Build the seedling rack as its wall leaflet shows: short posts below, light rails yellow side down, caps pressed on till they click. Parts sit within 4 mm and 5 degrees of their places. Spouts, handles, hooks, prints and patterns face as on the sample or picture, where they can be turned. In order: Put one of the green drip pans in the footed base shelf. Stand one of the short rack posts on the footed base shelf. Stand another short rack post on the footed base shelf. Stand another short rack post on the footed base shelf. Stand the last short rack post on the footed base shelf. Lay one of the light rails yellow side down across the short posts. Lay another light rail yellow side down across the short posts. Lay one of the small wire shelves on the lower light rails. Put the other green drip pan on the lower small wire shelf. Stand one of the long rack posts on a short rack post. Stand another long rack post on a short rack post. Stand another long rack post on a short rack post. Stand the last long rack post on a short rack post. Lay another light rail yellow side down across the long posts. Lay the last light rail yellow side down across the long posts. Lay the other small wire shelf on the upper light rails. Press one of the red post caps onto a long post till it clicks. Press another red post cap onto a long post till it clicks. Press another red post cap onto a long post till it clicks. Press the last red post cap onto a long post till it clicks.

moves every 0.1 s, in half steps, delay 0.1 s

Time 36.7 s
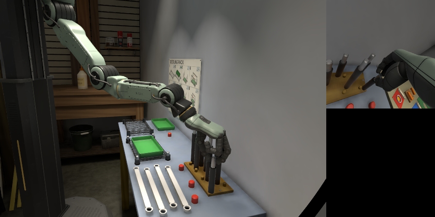C513 R545580418513599494590486459016t520540648i531574650m508575649r487548579e438517477

hold
R500500502
hold
Rt500503500i500499500m500497500
Rt500506500i500495500m500494500
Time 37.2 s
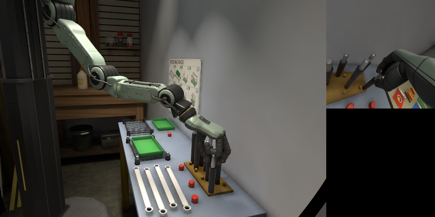C513 R546580418513599494590486459021t520536649i531576650m509576650r487548580e438517477

hold
Rt500506500i500495500m500494500
Rt500505500i500495500m500494500
Rt500505500i500495500m500494500
Rt500500499i500495500m499499499
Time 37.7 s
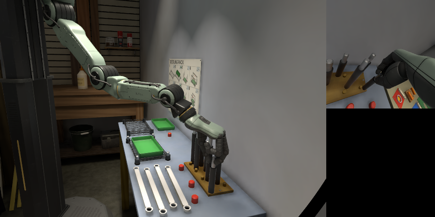C513 R546580418513599494590486459007t520543649i531570650m509569651r487548580e438517477

Rt500506498i500499499m499497498r500500499
Rt501512496i499497498m499494497r500500497
Rt501516495i499496498m500493497r500500496
Rt501512496m500495497
Rm500496498r500500496
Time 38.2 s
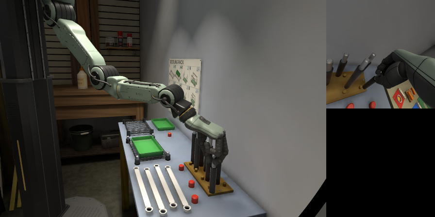C513 R546580418513599494590486459003t520545648i531569650m508566650r487548577e438517477

Rt500510497i498494498
Rr500500497
Rr500501497
R500496500
R500486500r500501497
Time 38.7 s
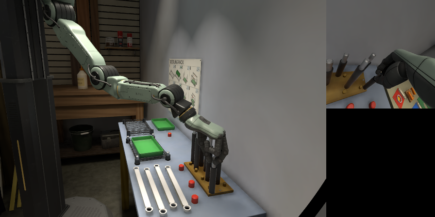C513 R546580418513599494590486459003t520545648i531569650m508566650r487549572e438517477

R500476500
R498460500r500501497
R496448504i499493497
R489436513t500512496i499492497m500495498r500501498
R481430523t501514495m500494497r500501499
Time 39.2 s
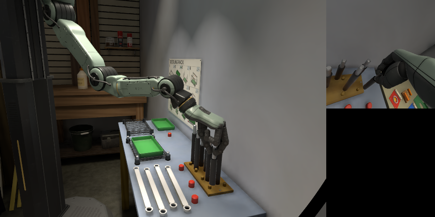C513 R545570419513599494590486459003t520545648i531568650m508566650r487550568e437518478

R468436536500502502500i498492497
R458446552
R451460568
R448472581500502502500
R450484590
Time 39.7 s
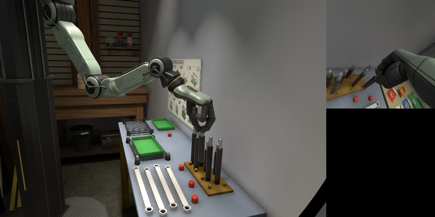C513 R534555432513599493590486458002t520546648i531568650m509566649r487551567e429528485

R452492594502502502500
R456498596
R458502598
R460506598502502502500
R460510598
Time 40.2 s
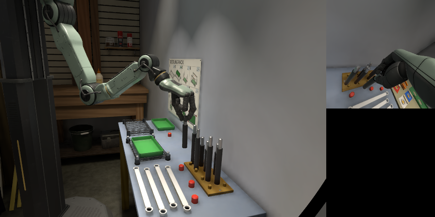C513 R522554458512599493589486457002t520546648i531568650m509566649r487551567e417539500

R461512600
R463514600500502500500
R465514600
R465514600
R464516598502500502500
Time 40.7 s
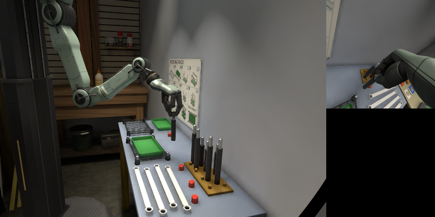C513 R511557485513599493588485455002t520546648i531568650m509566649r487551567e403546512

R464516598502502502500
R464516598
R466516598
R466516598
R466518598502502500500
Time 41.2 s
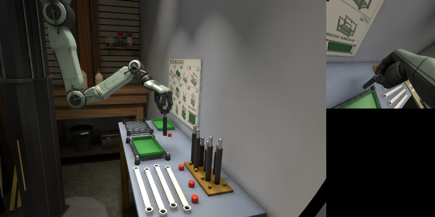C513 R502561512512599493587486454002t520546648i531568650m509566649r487551567e391548519

R466518598
R466518596
R470514589500502502500
R474514579
R481512559
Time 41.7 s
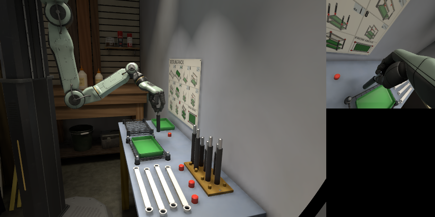C513 R493565537513599492586485452002t520546648i531568650m509566649r487551567e385549522

R486508539
R493502518
hold
hold
hold
